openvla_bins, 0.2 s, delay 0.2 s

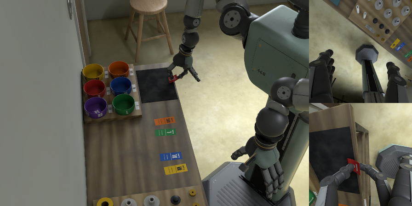R 108 -125 1910, -21 68 70, 97 5 25, 9, tips 0 -25 145, 23 100 132, 0 1 146, -23 102 129. L 290 201 1152, 0 67 74, -65 -57 51, 126, tips 0 76 145, 23 -74 147, 0 -74 147, -23 -74 147. Base. Camera 2172, 0 -67 -74

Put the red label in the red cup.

128 128 128 128 128 128 0 128 128 128 128 125 131 128 127 128 128 126 130 128 128 128 128 128 128 255 128 128 128 128 128 128 128 128 128 128 128 128 128 128 128
